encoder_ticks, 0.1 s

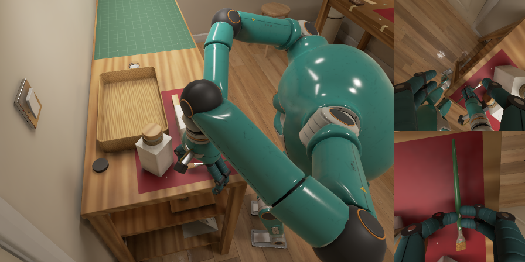R joints 144 10 -104 84 -61 63 167, 370 176 818, -1 -1 -100, -27 96 -1, 3, tips 0 -11 129, 12 9 130, -12 9 130. L joints 137 106 -83 118 -64 103 14, 390 353 1016, 0 0 -100, 87 -49 0, 85, tips 0 52 145, 12 -50 146, -12 -51 147. Torso joints 366. Base. Camera 359 691 1542, 8 -67 -74, -99 -12 0
3686,2162,869,3009,1349,2761,3952,3,0,-11,129,12,9,130,-12,9,130,3605,3258,1105,3394,1319,3223,2209,85,0,52,145,12,-50,146,-12,-51,147,366,0,0,2048

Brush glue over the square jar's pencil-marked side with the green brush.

3686,2162,869,3009,1349,2761,3952,1,0,4,119,12,-4,122,-12,-3,124,3605,3258,1105,3393,1319,3223,2209,85,0,52,145,12,-51,146,-12,-51,146,366,0,0,2048
